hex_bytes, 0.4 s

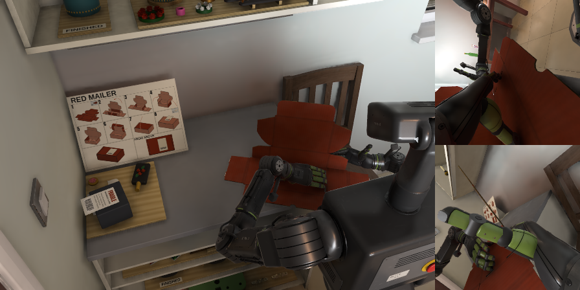R 418 969 957, -85 16 -49, -52 -15 84, 87, tips 123 4 34, 21 107 124, 4 107 125, -13 107 122, -29 103 103. L 279 1014 920, 16 81 56, -97 2 24, 96, tips 15 37 105, 21 -130 107, 4 -130 108, -13 -131 105, -30 -124 84. Base. Camera 1794, -2 66 75, 100 3 0

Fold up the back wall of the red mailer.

7E968B5107AC8027F21988008008008008008008008008008008008008008008008017FF7FE800800800000800800800800800800800800800800800800800800800800800800
